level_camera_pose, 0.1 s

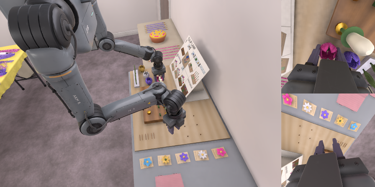R 66 717 428, 0 100 0, -81 0 -58, 29. L 27 884 972, 0 100 0, -96 0 -26, 48. Base. Camera 928, -10 72 69, 99 13 0
R516679357500600500419500442029 L507721493500600500404500474048 B500500500

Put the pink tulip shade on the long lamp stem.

L507718493500600500404500474046
